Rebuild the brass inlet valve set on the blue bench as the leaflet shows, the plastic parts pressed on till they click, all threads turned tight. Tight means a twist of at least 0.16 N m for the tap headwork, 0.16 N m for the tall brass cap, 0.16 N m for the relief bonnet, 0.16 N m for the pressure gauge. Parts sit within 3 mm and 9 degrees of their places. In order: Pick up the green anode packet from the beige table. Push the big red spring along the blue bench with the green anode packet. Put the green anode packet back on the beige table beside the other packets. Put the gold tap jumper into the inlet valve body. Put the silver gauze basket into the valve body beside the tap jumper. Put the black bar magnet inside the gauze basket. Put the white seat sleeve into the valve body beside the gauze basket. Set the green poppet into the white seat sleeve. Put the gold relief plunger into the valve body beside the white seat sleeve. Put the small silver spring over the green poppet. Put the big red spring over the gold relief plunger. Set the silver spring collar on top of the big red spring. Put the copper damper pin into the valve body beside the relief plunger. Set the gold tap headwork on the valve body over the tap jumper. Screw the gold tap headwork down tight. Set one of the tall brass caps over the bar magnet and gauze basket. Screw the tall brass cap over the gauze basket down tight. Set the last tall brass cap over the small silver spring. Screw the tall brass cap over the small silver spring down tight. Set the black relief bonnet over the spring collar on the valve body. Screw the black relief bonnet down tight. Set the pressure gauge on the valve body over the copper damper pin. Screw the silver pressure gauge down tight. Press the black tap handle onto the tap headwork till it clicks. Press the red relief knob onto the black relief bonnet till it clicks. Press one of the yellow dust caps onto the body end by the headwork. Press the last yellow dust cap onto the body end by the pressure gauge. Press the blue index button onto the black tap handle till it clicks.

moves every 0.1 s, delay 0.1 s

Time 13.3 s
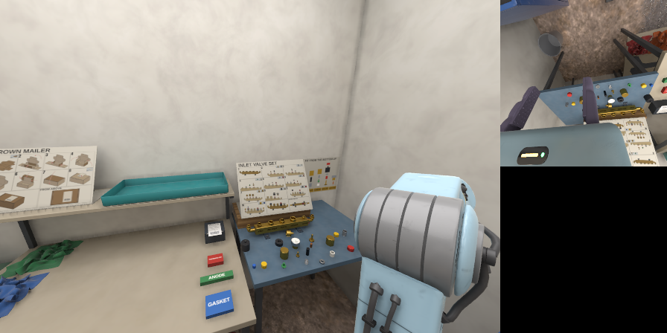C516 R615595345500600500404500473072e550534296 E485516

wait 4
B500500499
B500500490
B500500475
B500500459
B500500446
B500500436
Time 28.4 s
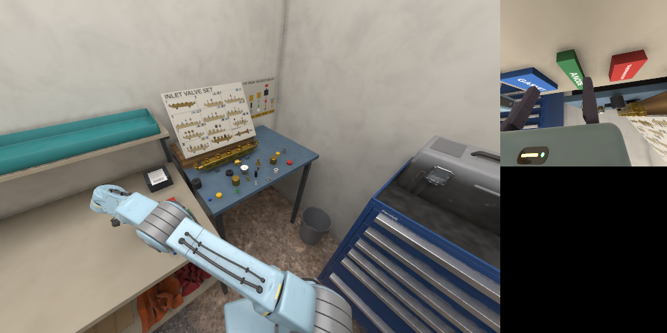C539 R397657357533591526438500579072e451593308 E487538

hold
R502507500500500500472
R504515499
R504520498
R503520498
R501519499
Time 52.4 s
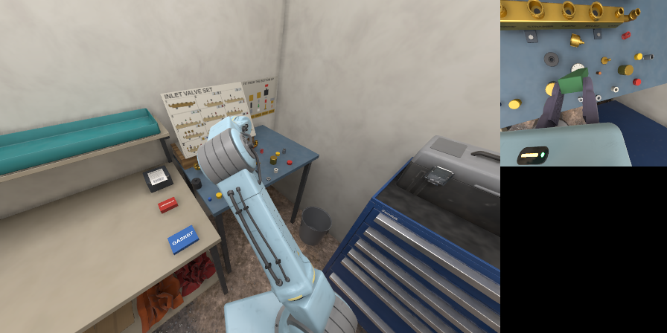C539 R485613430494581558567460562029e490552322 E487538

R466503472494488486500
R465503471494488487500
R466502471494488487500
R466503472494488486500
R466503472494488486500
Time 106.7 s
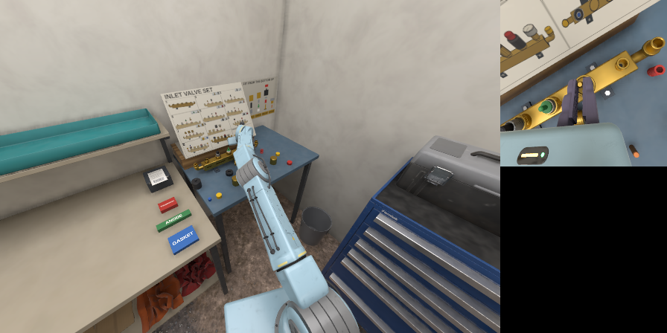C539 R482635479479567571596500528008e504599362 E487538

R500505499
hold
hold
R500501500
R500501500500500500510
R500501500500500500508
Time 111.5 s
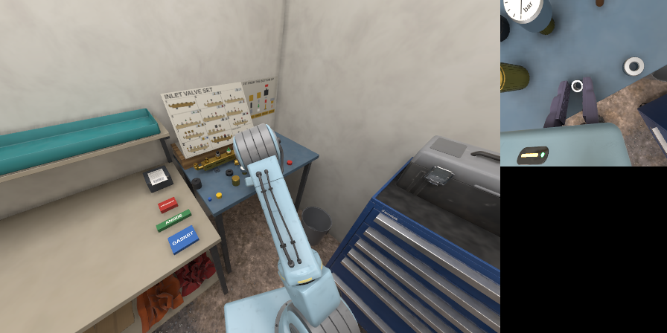C539 R509658417482576562596500528019e506555338 E487538

hold
hold
R500498500
R500489500
R498478502
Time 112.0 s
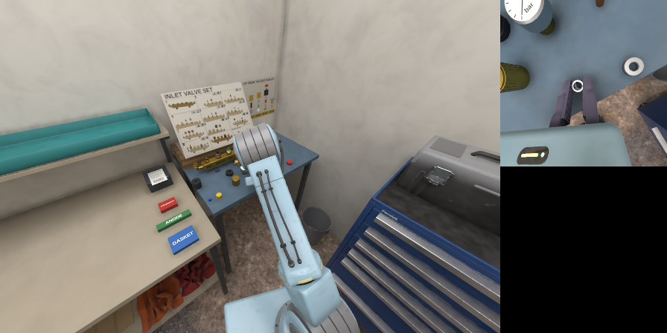C539 R509658417482577562596500528015e506555337 E487538

R490474512499499500500
R482476522
R483483523
R486490516
R488493515501499501500e509503507
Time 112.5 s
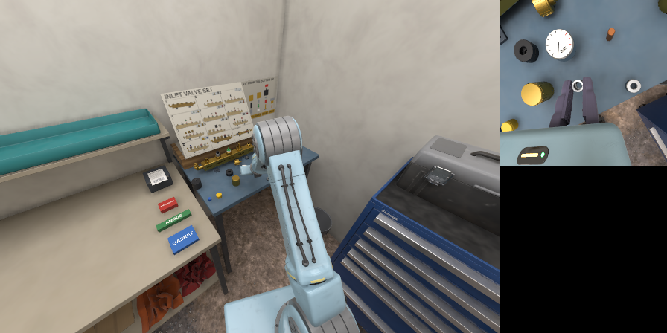C539 R503646425482577561596500529015e517549336 E487538

R489494515e489506503
R488495514500499500500e475509500
R482492520
R476488530500499500500
R470486536500498500500
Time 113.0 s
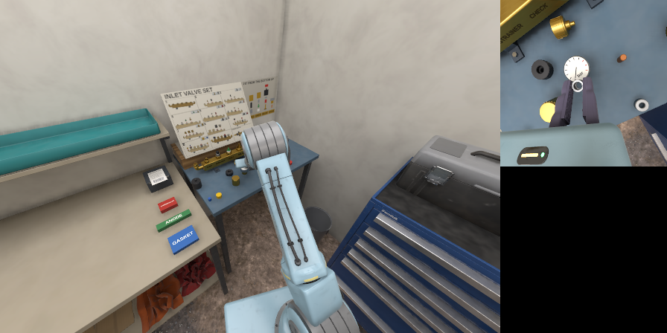C539 R494642435480576561595500530015e510554338 E487538

R469485537500498499500
R468484538
R468485539500498500500
R472486535
R477488529
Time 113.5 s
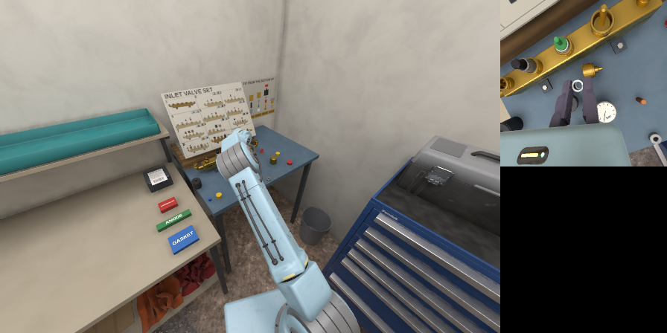C539 R477634455479577560594500534015e493572345 E487538

R478489526501499501500
R482494524
R485498520501499500500
R489499513501499500500
hold
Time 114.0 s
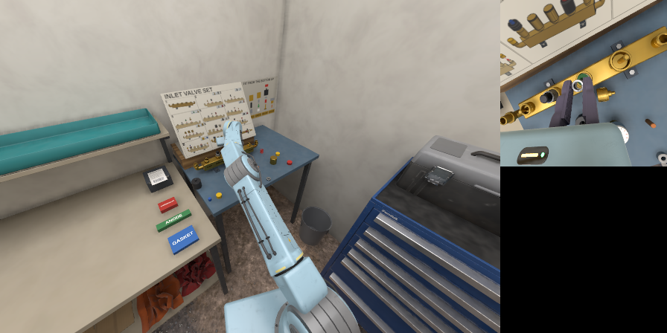C539 R467631467478577560594500535015e495592356 E487538

hold
R500500500
hold
hold
hold
R502502501
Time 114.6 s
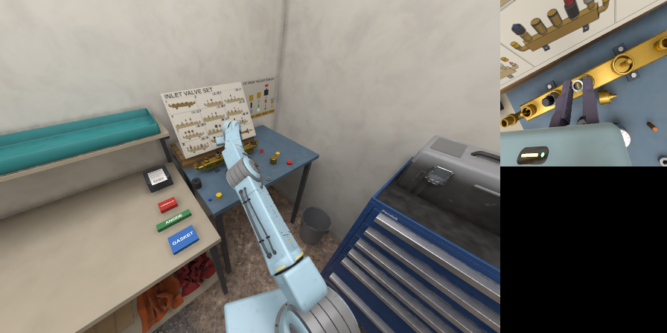C539 R466631467477577560594500535015e497595358 E487538

R504505502
R504509502
R502510501
R500510500
R499509500
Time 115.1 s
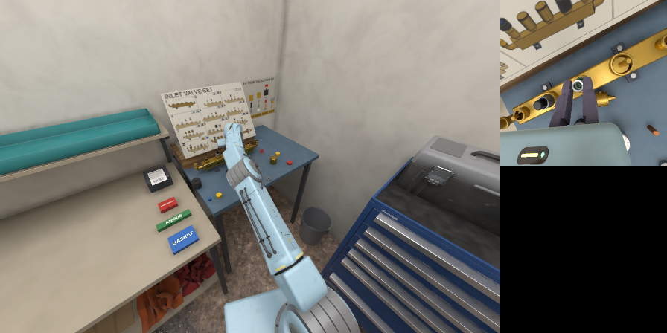C539 R468634468477577560594500535015e497595358 E487538

R500506500
hold
hold
hold
R500501500500500500510
R500501500500500500508
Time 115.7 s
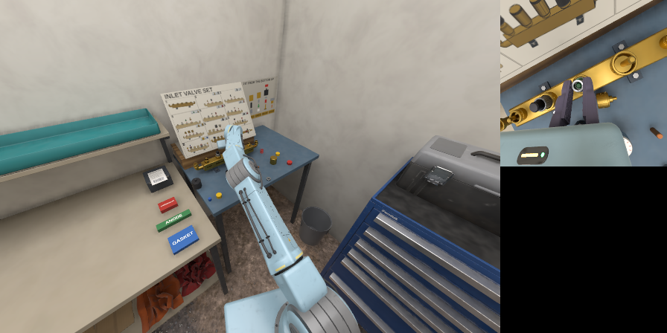C539 R467636468477576560594500535015e496596358 E487538

hold
R500500500
R501500501500500500503
R502500501
R502493501
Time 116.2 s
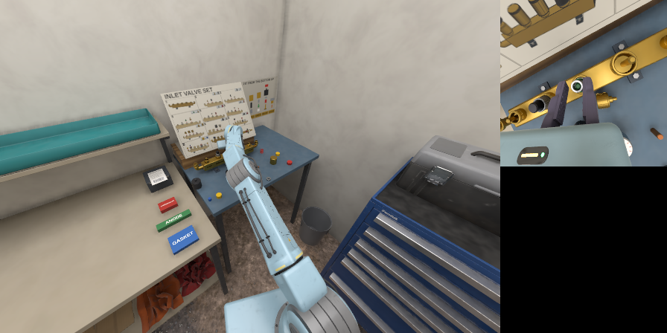C539 R468637468477576560594500535025e497596358 E487538

R501482500
R504472501
R510465504501502500500
R522476509503505500514
R537497515506508501500
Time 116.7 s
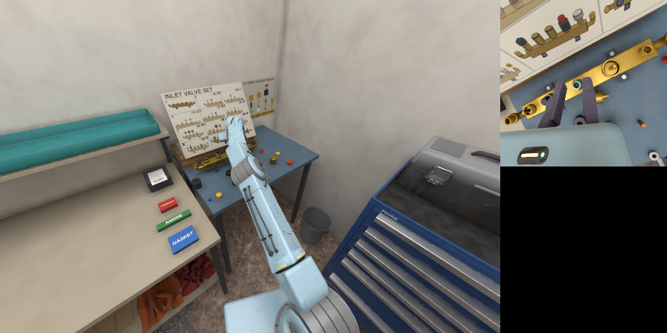C539 R471624470478576562594500533029e500594359 E487538

R547512519508510501500
R551516520508510501500
R550515520508510501500e510506506
R552516520508511501500
R551516519508511501500
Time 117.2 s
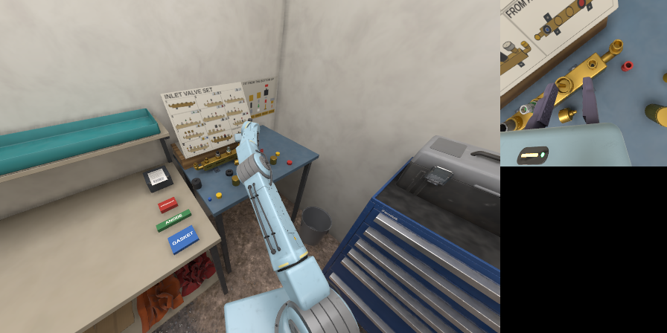C539 R496630480489566574599499515041e505593361 E487538

R551516519508511501500
R547520518508510501500
R539528515507508501500
R527533511505506500500
R512533505
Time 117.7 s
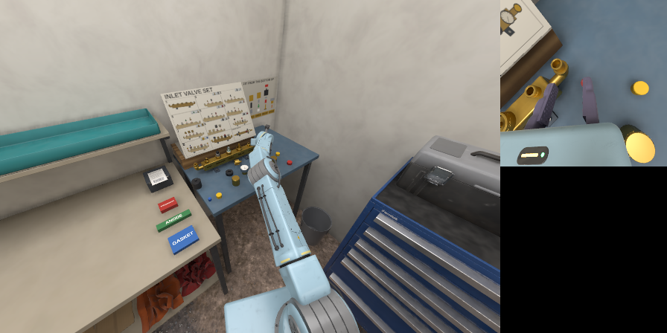C539 R521642490502555583600500497041e514602366 E487538

R502524501
R500511499
R500502500
hold
hold
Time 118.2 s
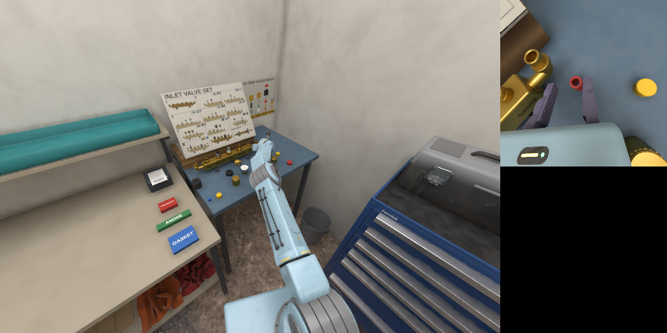C539 R522650491504554584600500496041e516608368 E487538

hold
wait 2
R499505505500500500492
R497510508
R498516506
R498514502500500500494
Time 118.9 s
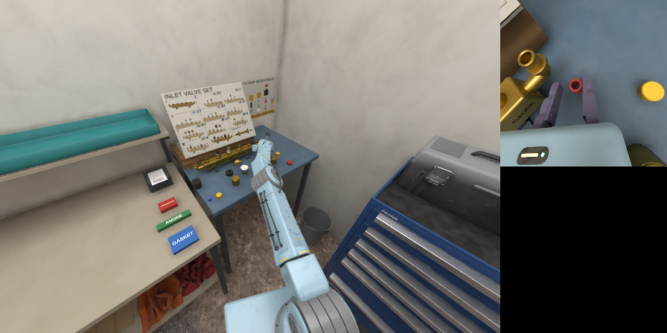C539 R522653493504555584600500496033e518613369 E487538

R498509501
hold
R499500500
hold
R499500500500500501473
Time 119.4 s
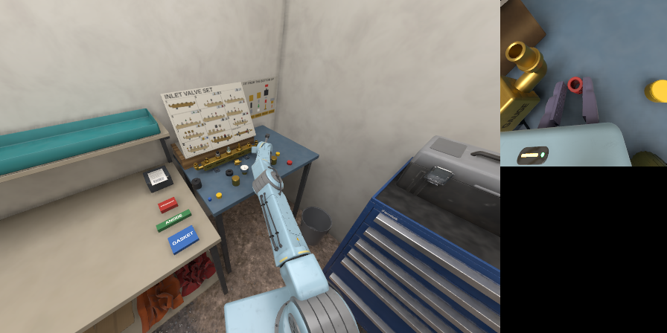C539 R521656493504555584600499496027e519618370 E487538

hold
R500500500
hold
R500494500
R500483500
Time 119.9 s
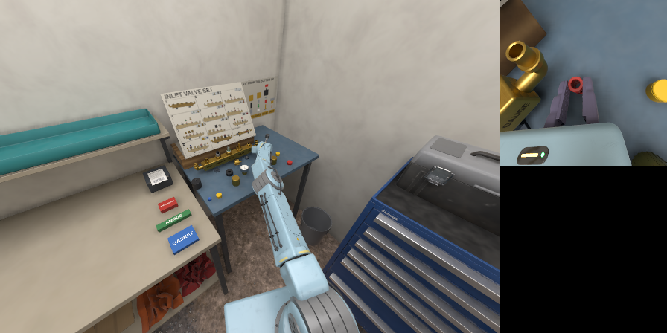C539 R521656493503555584600500496020e519618370 E487538

R497471498500499500500
R491463496500498500500
R480461493500496500500
R468466490500495500500
R461469487500493500500
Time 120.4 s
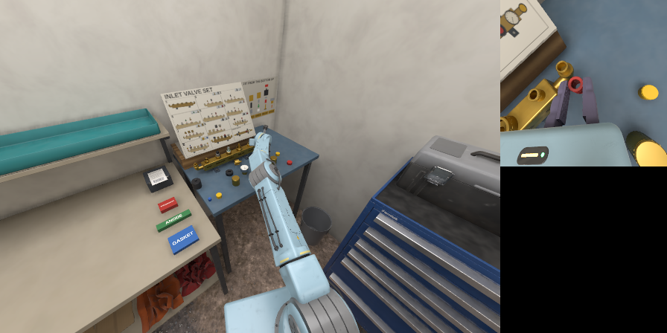C539 R515639491500554584600500500020e516606368 E487538

R459470485500493499500
R460470485500493500500
R459471486500493500500
R461477487500493500500
R462488487500493500500
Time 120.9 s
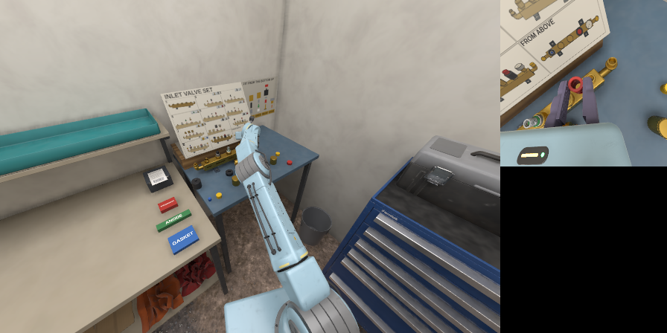C539 R493623483489554583599500513020e504591360 E487538

R472504490499495500500
R486517495
R498520500500499500500
R500512500
hold
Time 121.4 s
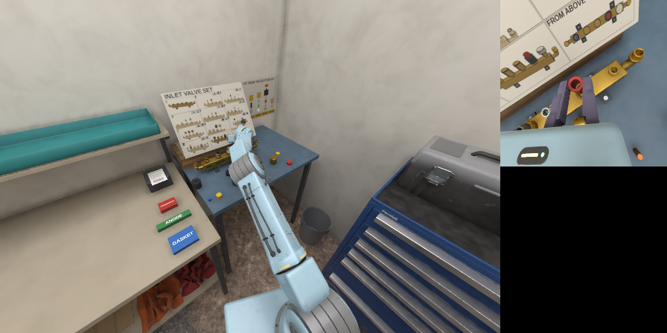C539 R484628479484555582598500520020e499589357 E487538

R500499500
hold
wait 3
R500504500
R500509501
R501513501
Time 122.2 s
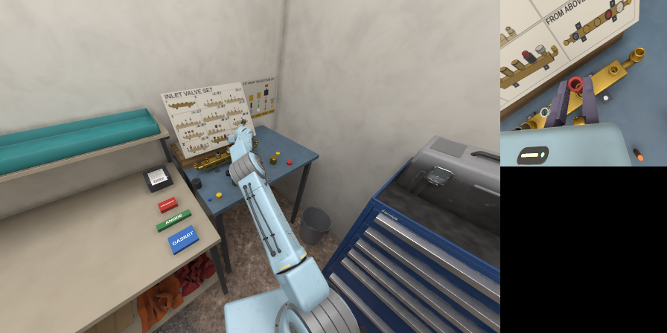C539 R483628479483555582598500520020e500589357 E487538

R501513500
R500513500
R500514500
R500514500
R500512500
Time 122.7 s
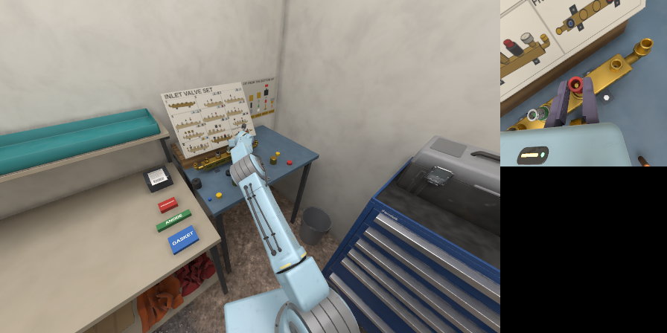C539 R484636479484555582598500520020e500592358 E487538

R500507500
hold
hold
R499500500500500500510
R499500500500500500508
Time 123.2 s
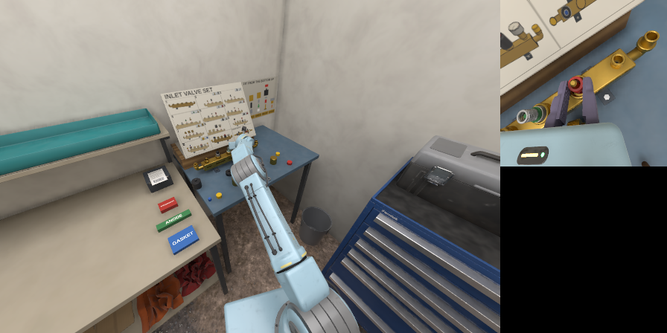C539 R484639479484554582598500520020e500593359 E487538

hold
R500500500
R501500500500500500503
R502500500
R503495499
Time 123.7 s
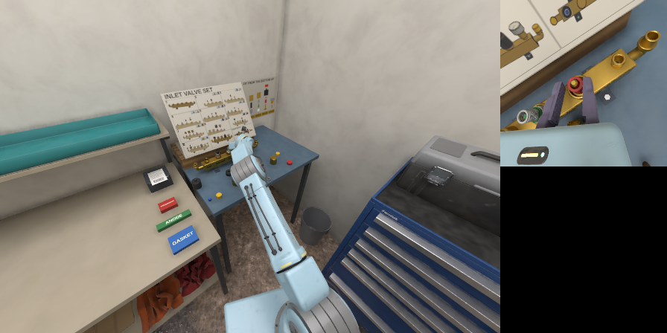C539 R484639479484555582598500520031e500593359 E487538

R504487497
R510488490499500500513
R518498480498500500500e510466490
R524507474498501500500e520461490
R520508477498501500500
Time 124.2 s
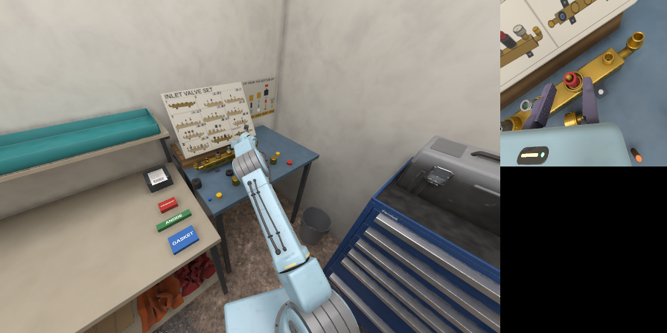C539 R488636475483556582598500520045e503583356 E487538

R515507483
R511506486498500499500
R512506487
R510505486499500500500
R516504485499501500500e542489500
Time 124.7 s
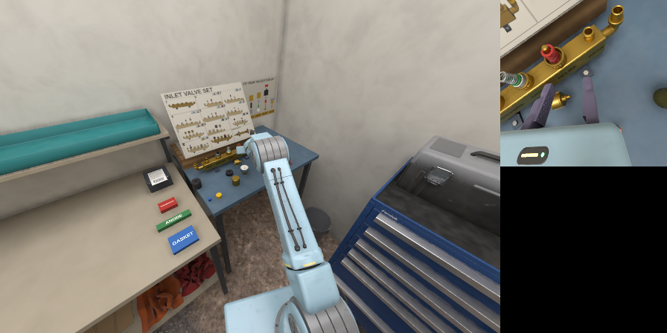C539 R496639465485558580598499519045e519571355 E487538

R520507476498500500500e541487496
R525511467497500500500e548486493
R534512464497501500500e551487490
R532513462496500500500e546489488
R533514461496500500500
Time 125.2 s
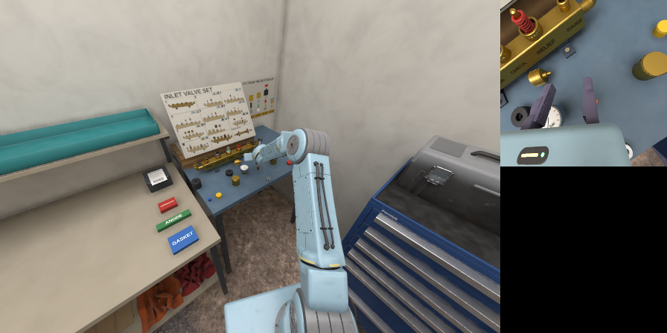C539 R509643451486561578598499518044e545564353 E487538

R534514461496501500500
R533514462496501500500
R532514463496501500500
R525515472
R515515483
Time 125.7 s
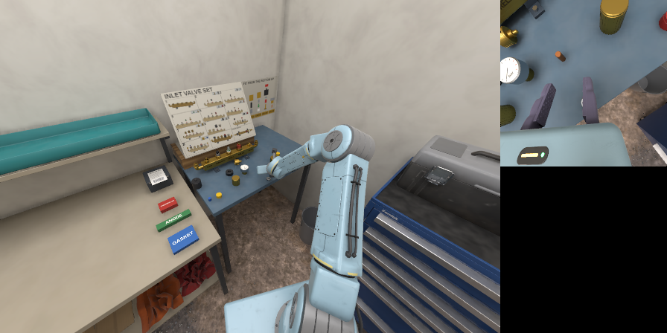C539 R526650431487566574598500518044e566559345 E487538

R507511492
hold
R501501500499500499500
hold
R500500500
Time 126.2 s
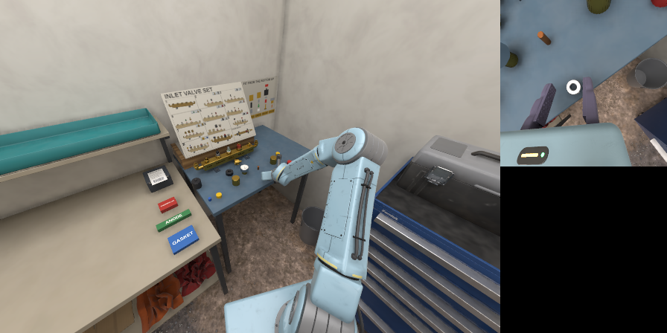C539 R530654426487567573598500517044e572561344 E487538

hold
hold
R498505499500500500492
R495509499
R496512499
R498511500500500500494
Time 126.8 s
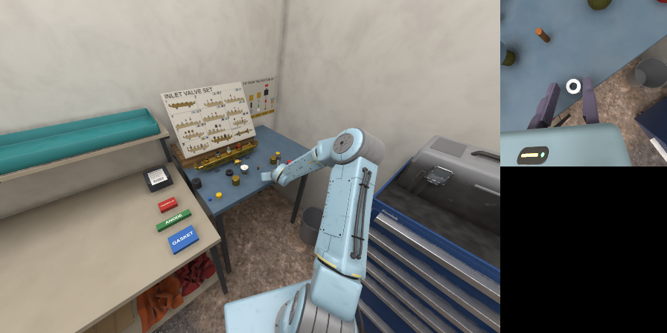C539 R530656426487567573598500517036e571562345 E487538

R499507500
R498502500
R498500499
hold
hold
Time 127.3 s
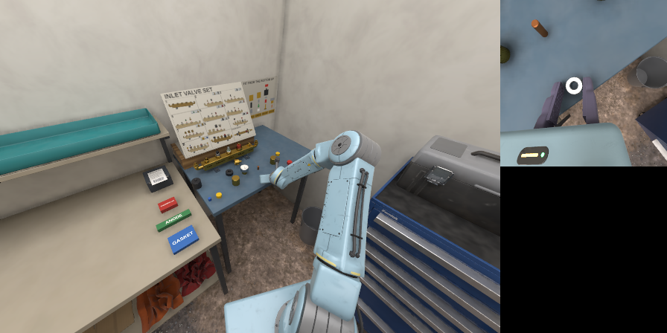C539 R529659426487567573598500517030e572564347 E487538

R500500500500500500469
hold
hold
hold
R500499501
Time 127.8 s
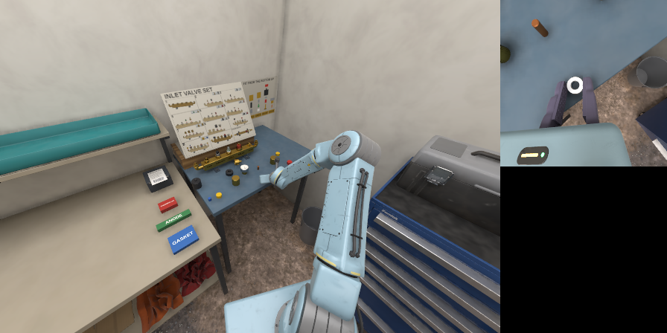C539 R529659426487567573598500517025e572564347 E487538

R496492506
R490484512
R481479523500499500500
R474479533500498500500
R470479537500498500500
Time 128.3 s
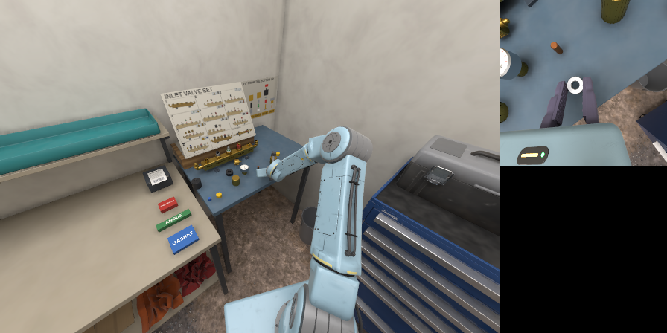C539 R523652433486567573598500518024e565561347 E487538

R469480536500498500500
R475483530500498500500
R481486523
R485489519500499500500
R485490518500498500500
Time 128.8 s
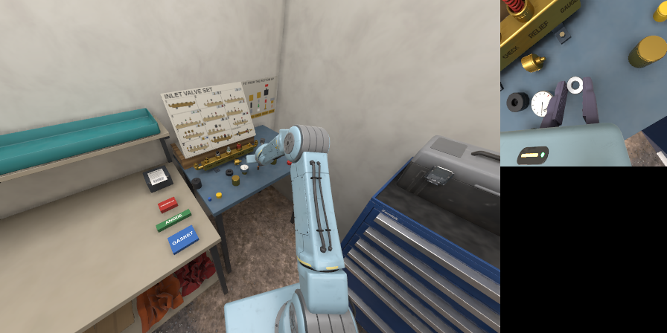C539 R509644449484567572598500521024e539560350 E487538

R484489520e456508501
R483487521501499500500e459512502
R481487522e463517503
R479486525500499500500
R476483532500498500500
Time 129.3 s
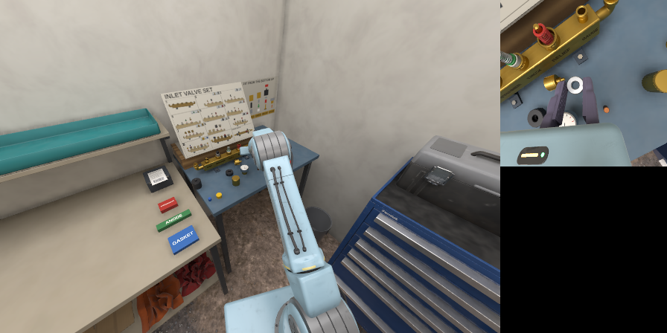C539 R500637460482567572597501524024e516565351 E487538

R473482533
R477485528501498499500
R481487523
R484489521501499500500
R486499517500499500500
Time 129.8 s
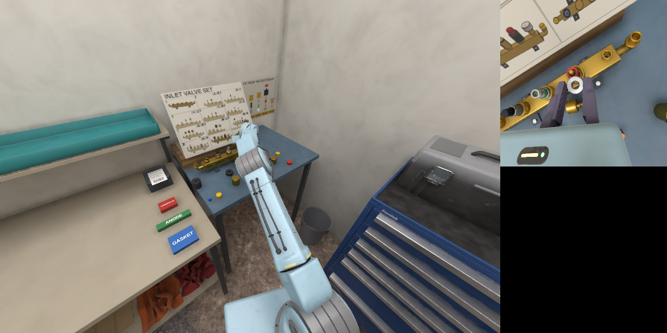C539 R487629475480567571596500527024e505584357 E487538

R490509513
R495508507
R498503502
hold
hold
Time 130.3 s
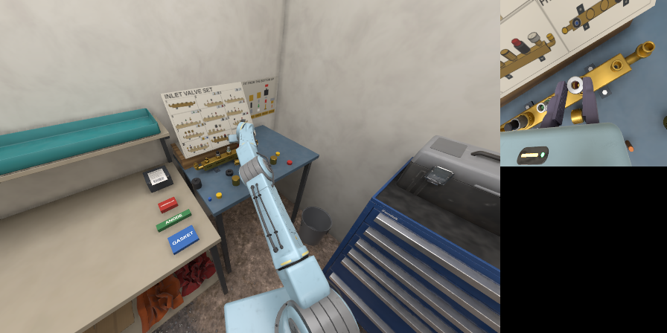C539 R483631479480567571596500528024e507597363 E487538

hold
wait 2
R501503501
R502507501
R502511501
R501510500
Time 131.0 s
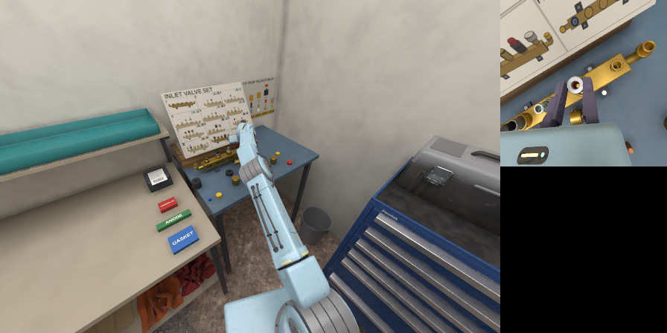C539 R484632480480567571596500528024e507597363 E487538

R500506500
R500502500
hold
hold
R500501500500499500510
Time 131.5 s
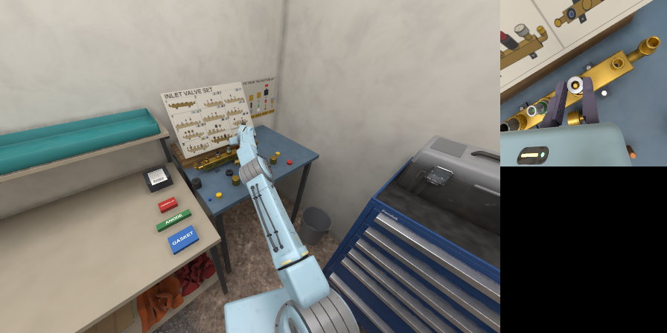C539 R484635480480567571596500528024e507598363 E487538

R500501500500499500508
R500501500500500500500
hold
R500499500500500500503
R502499501
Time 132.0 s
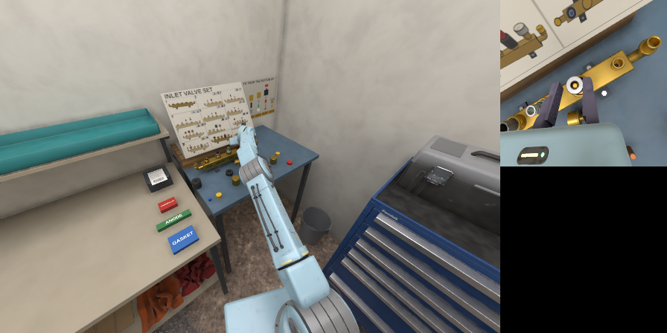C539 R484635480479567571596500528033e507598363 E487538

R503493500
R502482499
R504480496501500501495
R509493490502501501500
R512505486502501501500
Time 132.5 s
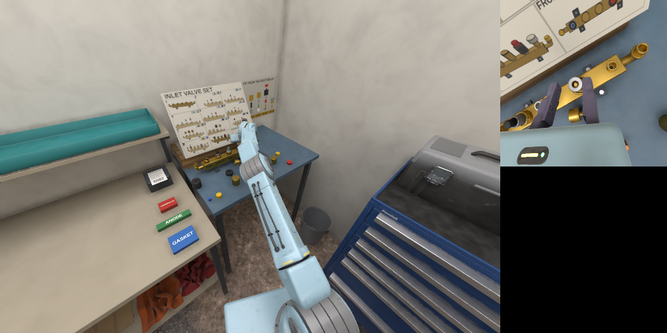C539 R486629479479566572596500528033e508594362 E487538

R511508484502500500500
R513508484502501500500
R512507485502501501500
R511507486502500501500
R511507488502500500500
